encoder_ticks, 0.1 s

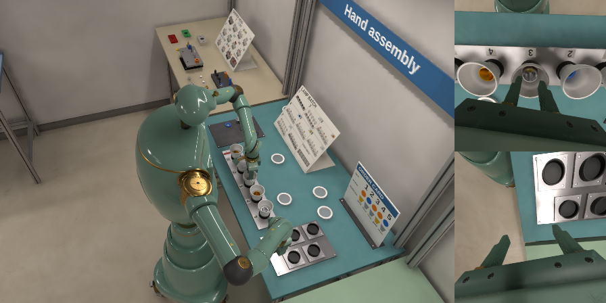R joints 81 77 -104 122 -130 84 -83, 330 -357 154, -1 0 -100, 96 30 -1, 85. L joints 77 34 -109 114 89 -84 110, 339 126 95, 1 0 -100, 3 100 0, 32. Torso joints 462. Base. Camera -2 -1026 1547, 13 67 -73, 99 -17 2
2974,2922,864,3435,571,3003,1099,85,2921,2434,806,3351,3061,1090,3296,32,462,0,0,2048

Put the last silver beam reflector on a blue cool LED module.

2974,2921,864,3437,570,3005,1101,85,2952,2504,810,3396,3089,1081,3279,32,462,0,0,2048
